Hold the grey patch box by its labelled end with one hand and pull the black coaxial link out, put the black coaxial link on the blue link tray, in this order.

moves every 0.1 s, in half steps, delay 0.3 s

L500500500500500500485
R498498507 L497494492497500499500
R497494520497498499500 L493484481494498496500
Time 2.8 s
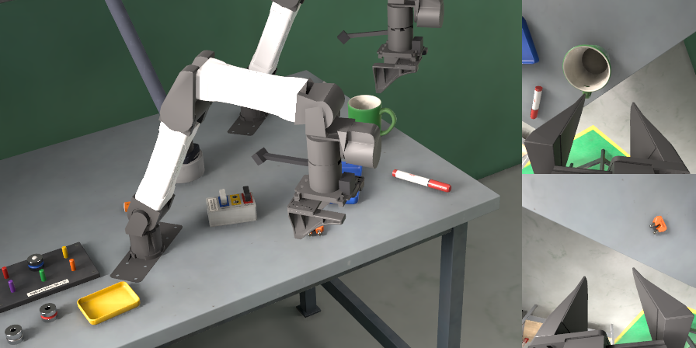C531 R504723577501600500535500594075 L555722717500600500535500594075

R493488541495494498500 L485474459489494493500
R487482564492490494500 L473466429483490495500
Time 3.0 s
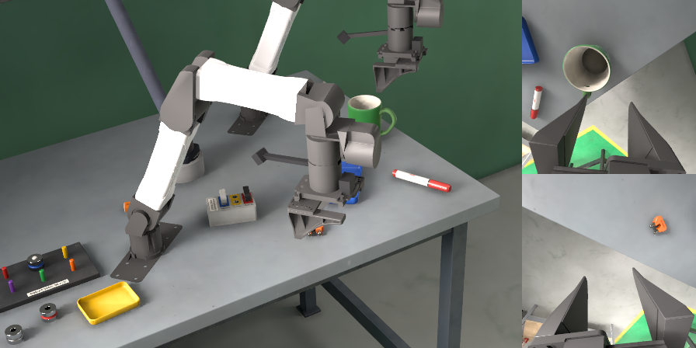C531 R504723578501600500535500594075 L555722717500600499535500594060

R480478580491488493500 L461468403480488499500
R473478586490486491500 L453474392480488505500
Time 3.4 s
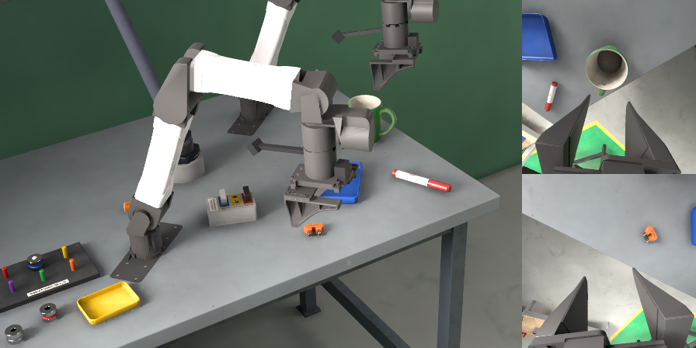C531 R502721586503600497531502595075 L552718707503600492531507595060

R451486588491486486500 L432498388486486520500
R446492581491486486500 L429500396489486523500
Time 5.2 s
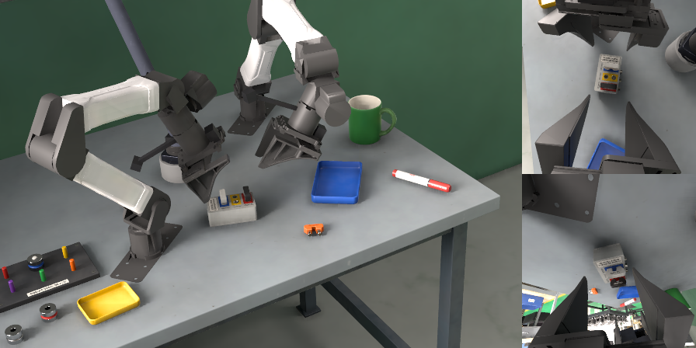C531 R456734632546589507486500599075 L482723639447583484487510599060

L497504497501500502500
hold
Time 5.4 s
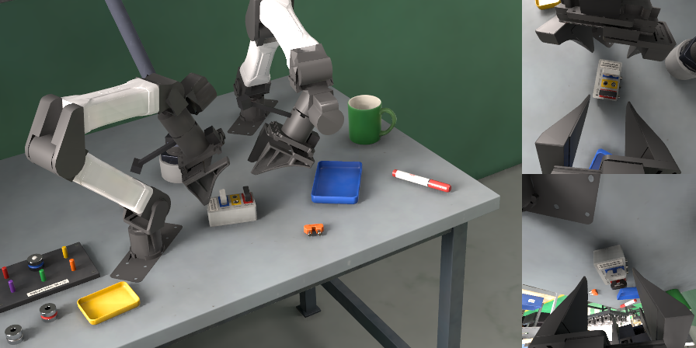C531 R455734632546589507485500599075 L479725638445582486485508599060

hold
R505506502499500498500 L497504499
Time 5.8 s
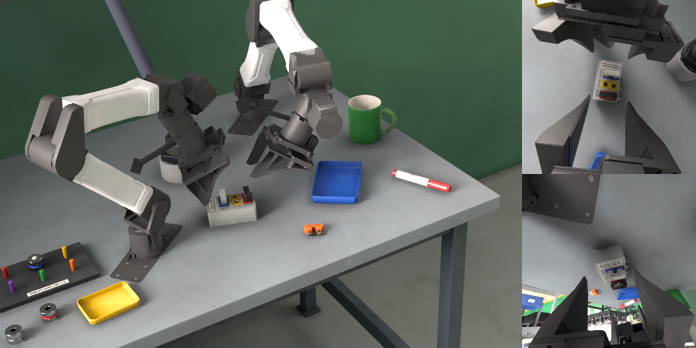C531 R455734632546589507485500599075 L478726638445582486486507599060

R519544506495496493500 L490536495500498506500
R520548503 L487544494500498506500
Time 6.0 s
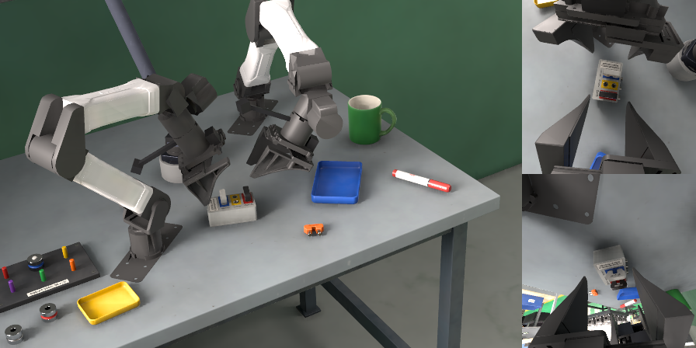C531 R456735632546588507485500599075 L478726638445582486486507599060

R518548502498498494500 L485548493
R514538503 L485546493
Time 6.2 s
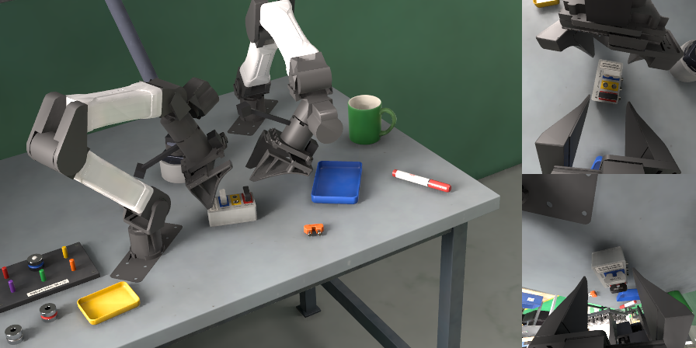C531 R457738632547588506484502599075 L477729637443581486485507599060

R509526501499500498460 L485542495
R506514500500500500460 L488532496
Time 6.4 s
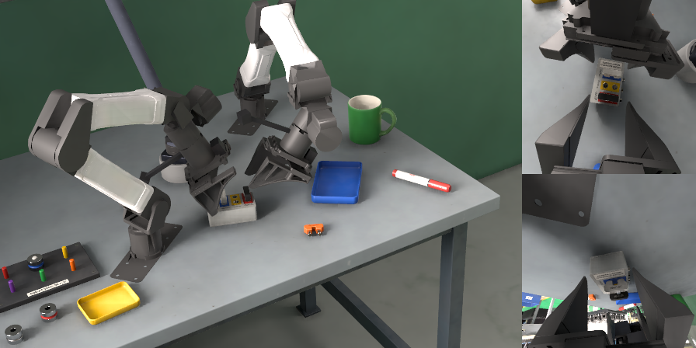C531 R459743633549587506484503599075 L476733637442580486485506599060

R504506499500500500460 L490522497
R502504499500500500490 L495512498
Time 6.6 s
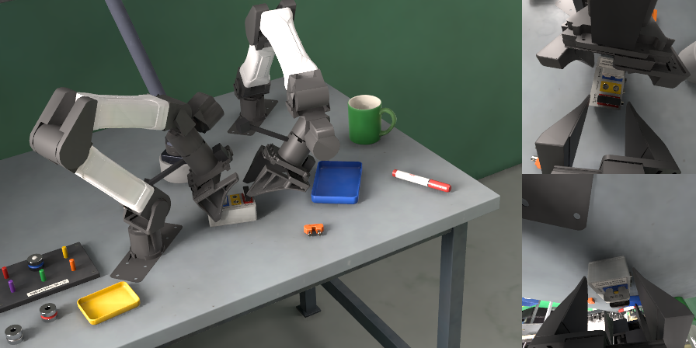C531 R460746633549587506484503599075 L475737636442580486484506599060

R502504499500500500490
R502504499500498500490
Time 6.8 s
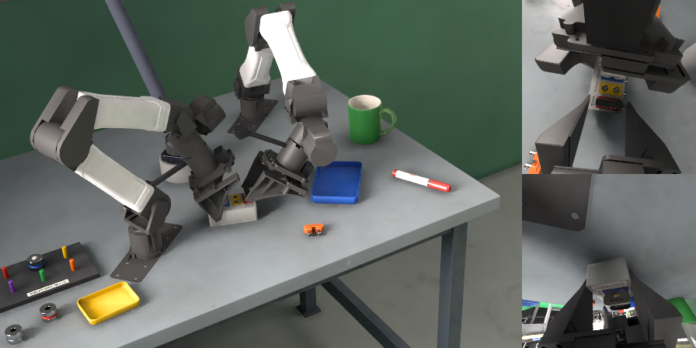C531 R460747633549587506484503599060 L474740636442580486485506599060

L497502499501498502500
hold
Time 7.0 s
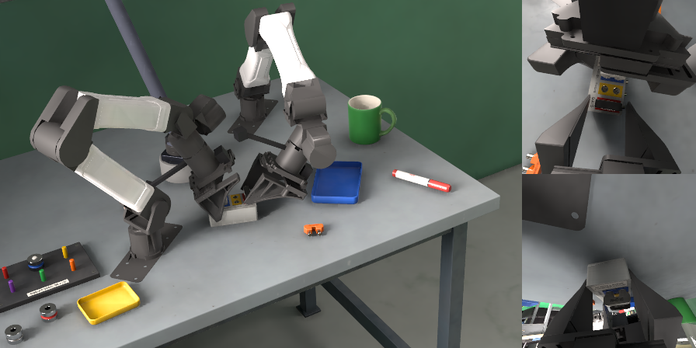C531 R460747633549587506484503599060 L473741636442580486485506599060

hold
hold
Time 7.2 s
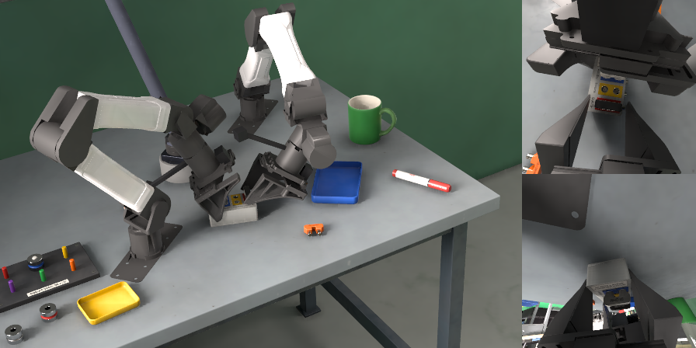C531 R460747633549587506484503599060 L473741636442580486485506599060

R492510496497500503500 L500498500500498500489
R484516491494498508500 L500496500499498498460
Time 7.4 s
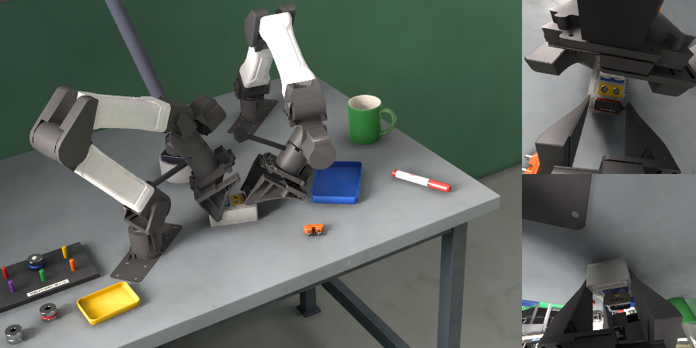C531 R460747633549587506484503599060 L473741636442580486484506599060

R476520485493498511500 L499494498499498498460
R470524481493498515500 L501494496497498499460
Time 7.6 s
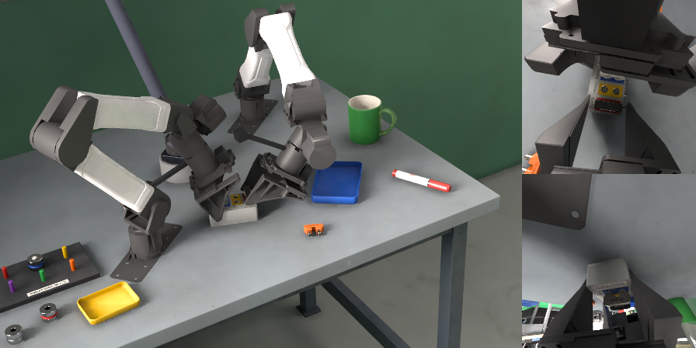C531 R460747633549587506484503599060 L473741636442580486484506599056

R471524478 L498486494501498504460
L493478492505498509490
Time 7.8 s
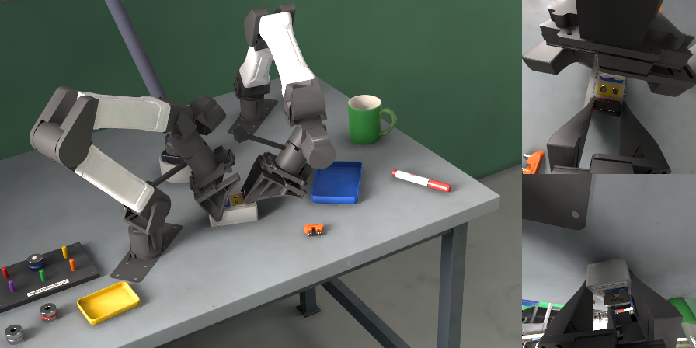C531 R460748633549587505483503599060 L473741636442580486484506598044

L488470491507498513490
R472520482 L486464490504498516490
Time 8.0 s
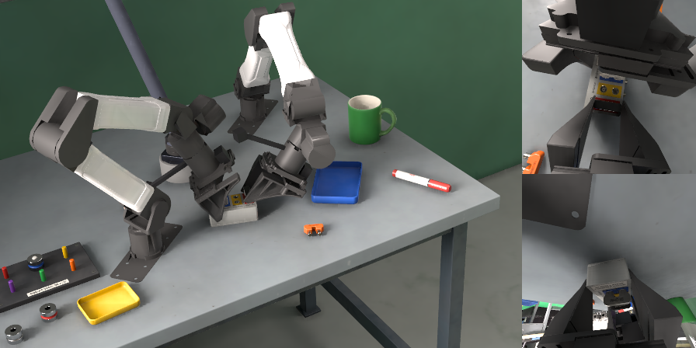C531 R460748632548587505483503598060 L473741636442580486483505598044

L485464488491498516500
L483466489478498514500
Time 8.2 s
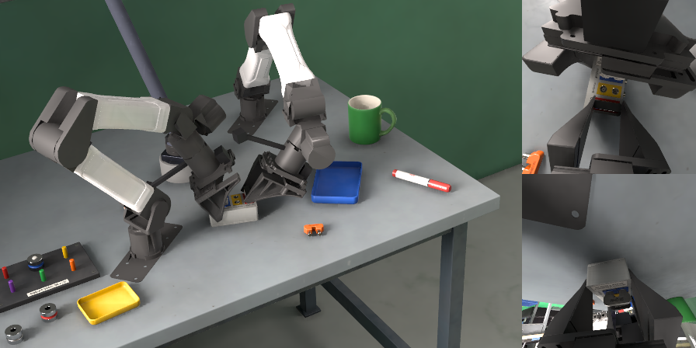C531 R460748632548587505483503598060 L473741636442581489483502599043

L483468493469498513490
L483468493470500511490
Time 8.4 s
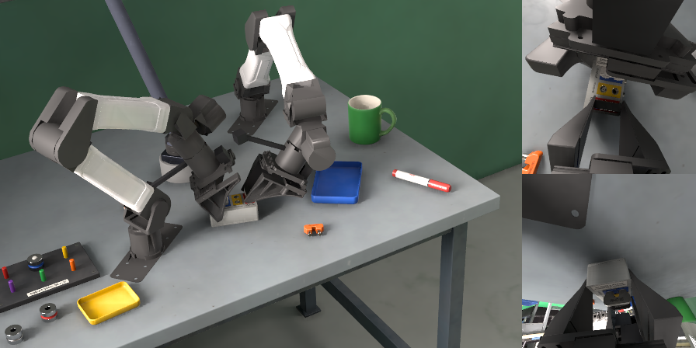C531 R460748632549587505483503598060 L473740636442581491483499599042

L484468491483502512490
L483468489499506515500
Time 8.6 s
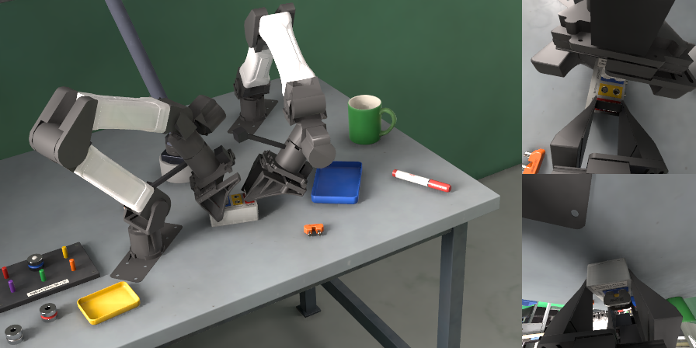C531 R460748633549587506482503598060 L473740636442581486483505598039

R469520479493506515500 L485468488511506517500
L483466489514502521500
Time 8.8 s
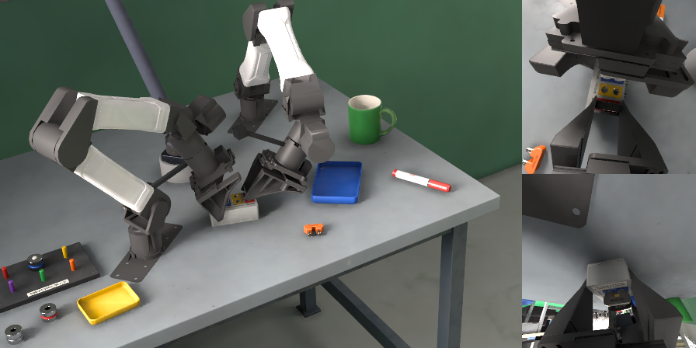C531 R460748633549587506480504598060 L473740636443580482480508598039

L482466492498500518500
L482466492478498514500
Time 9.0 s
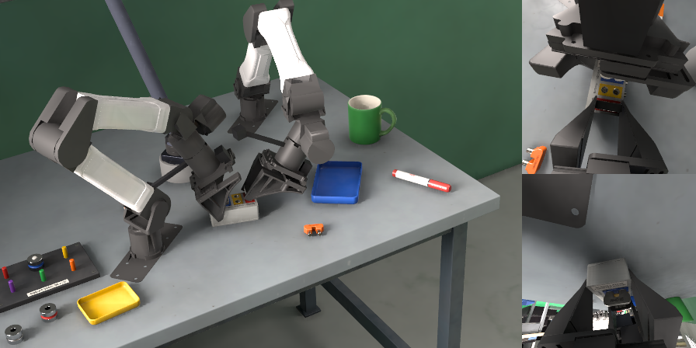C531 R460748633549587506482503598060 L473740636443581486482505598039

L482468492464498513500
L483468493464500513500
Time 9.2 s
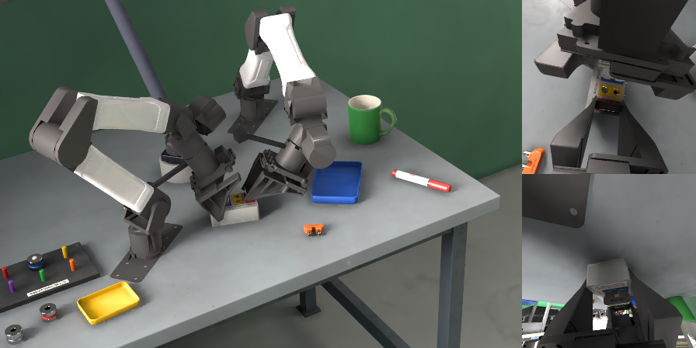C531 R460748633549587506482503598060 L474739636442581491483499599039

L482468492485502516500
L483466489504502518500
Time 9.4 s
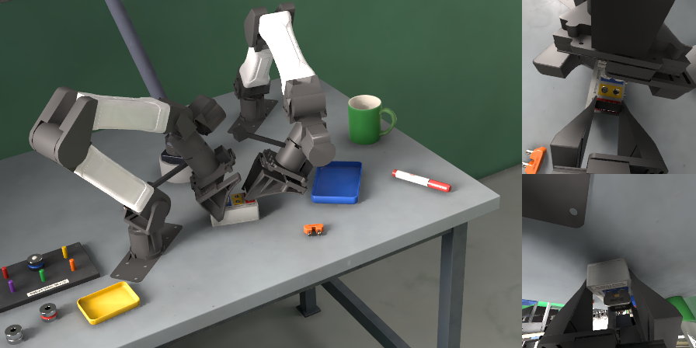C531 R460748633549587506482503598060 L474739636443581486483505598039

L483466489518502519500
L481464490521500522500
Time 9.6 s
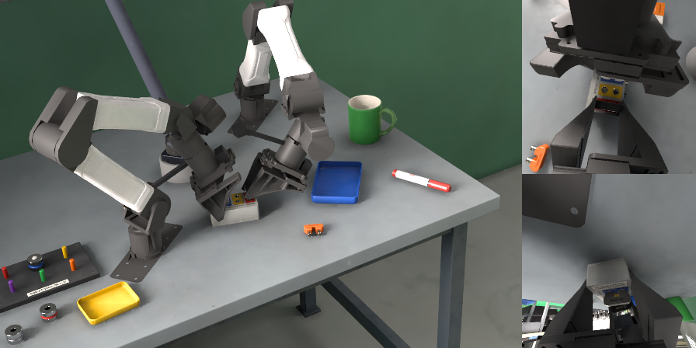C531 R460748633549587506481504598060 L474739636444580480481511598039

L482466492503498520500
L482468492480498516500
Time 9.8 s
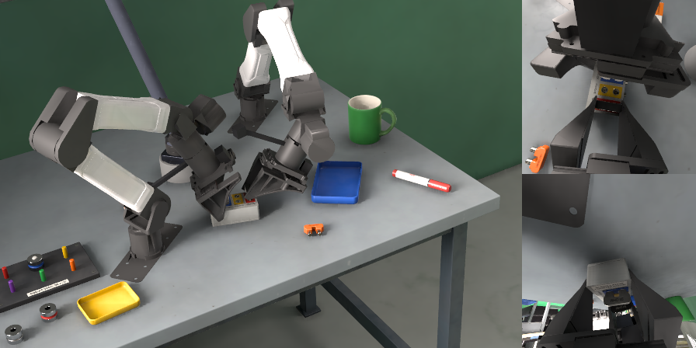C531 R460748633549587506482503598060 L474739636444581485483506598039

L480468492465498515500
L480464490462500513500
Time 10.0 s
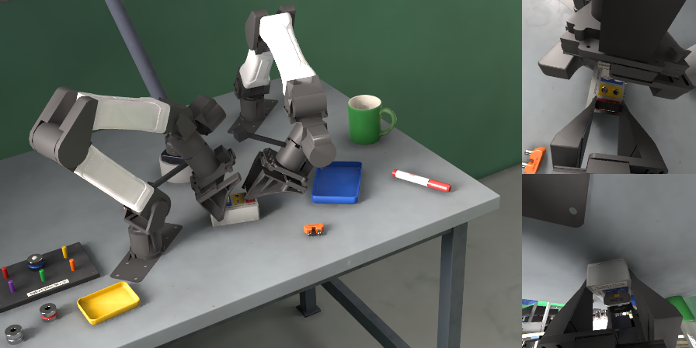C531 R460748633549587506482503598060 L474739636442581492483498599039

L478462491474500518500
L477462489490500520500
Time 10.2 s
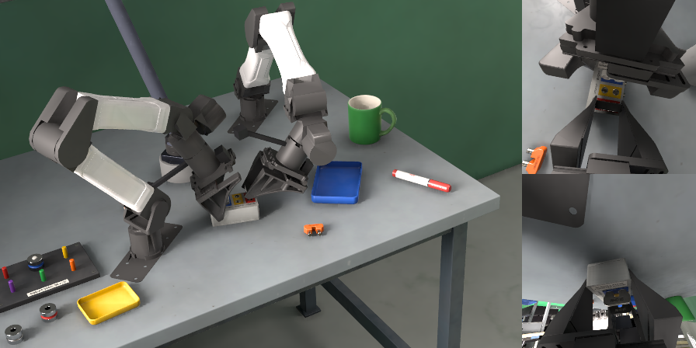C531 R460748633549587506482503598060 L474738636443581487483504598039

L480470492505500520500
L489478493511500513500
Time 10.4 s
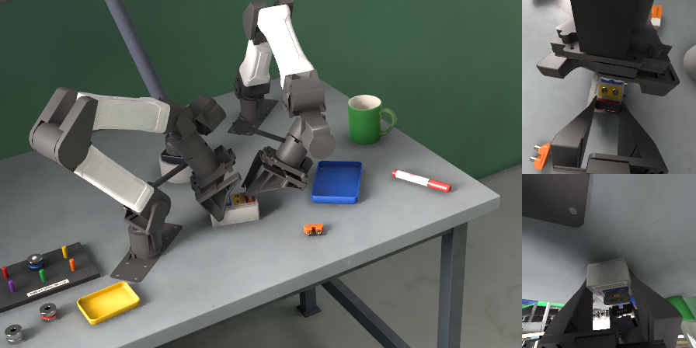C531 R460748633549587506482503598060 L474737636443579479483513598039

hold
hold
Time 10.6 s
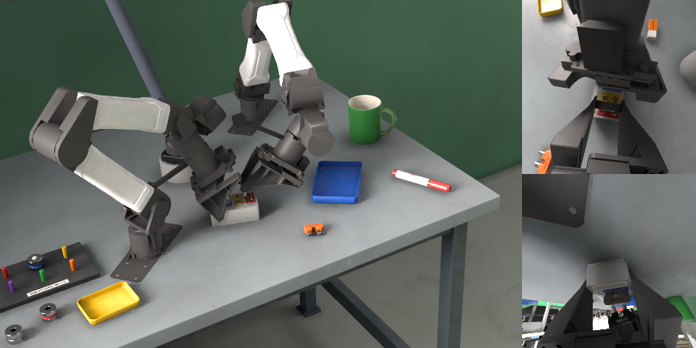C531 R460748633549587506482503598060 L471734635438575478482514597039

hold
R476512485494500513500 L509496501501496504500
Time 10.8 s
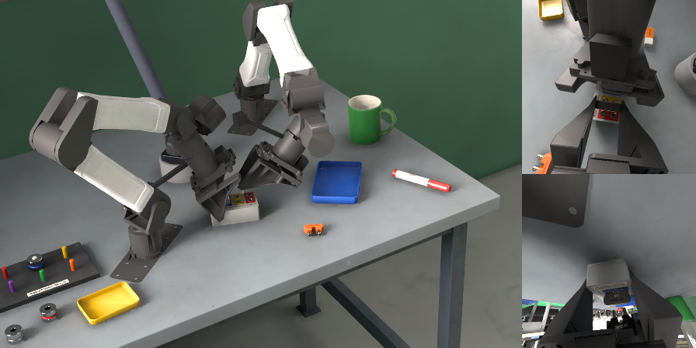C531 R460748633549587506482503598060 L471732635436574481482510598039

R486506490496502508500 L525494504503492503500
R492502494498502505500 L551490512504484501500
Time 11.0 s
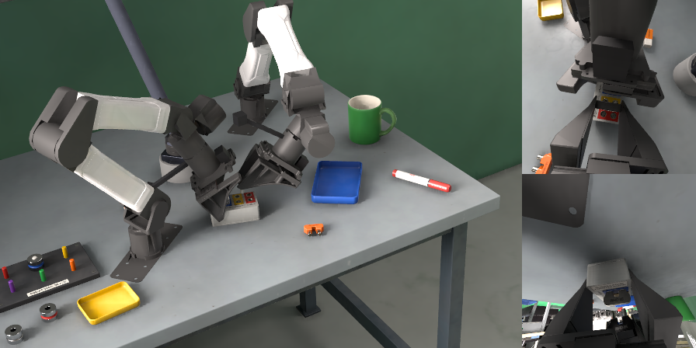C531 R460748633549587506482503598060 L471732635435574481482509598039

R497500497499502503500 L578488521506476500500
R496500499 L595488528506468498500
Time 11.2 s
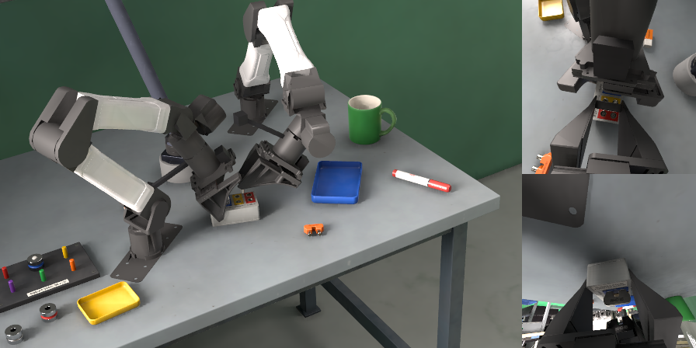C531 R461748633550586506483503598060 L472732635435574481481509598039

R495502498499502503515 L599494533508466497500
L600498536508464497500
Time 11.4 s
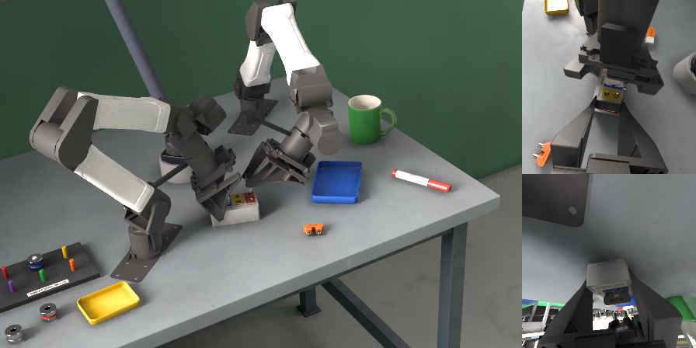C531 R461747633550586506483503598060 L477731636436574478475507597039

R494502494 L599502539508464497500
R492494494 L598506542508462497500
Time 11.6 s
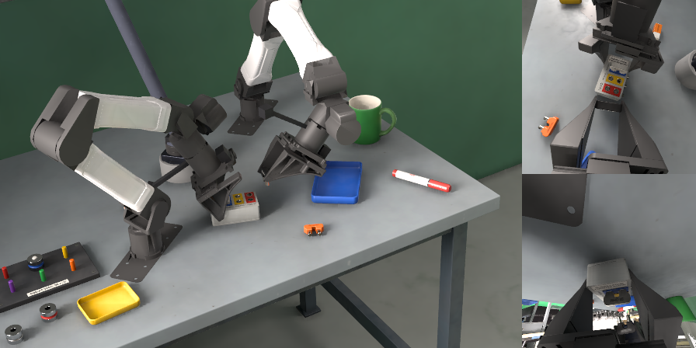C531 R461747634551586506483503599060 L486731639439575473465506594039

R490482497 L594510543509462495500
R487458498 L590514544509462495500
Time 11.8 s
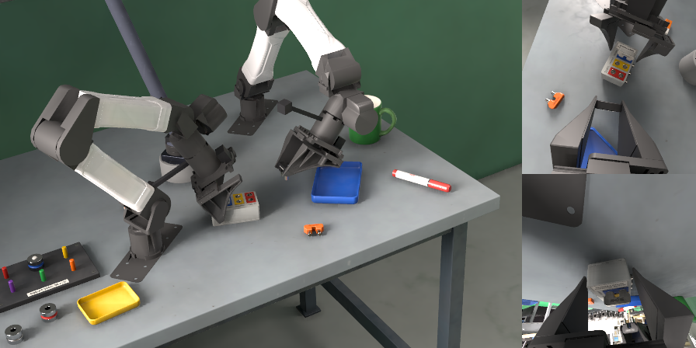C531 R461747633550586506483503599075 L496731642443576468455504589039

R482436496 L583518542508466497500
R477420495 L571522538506470498500
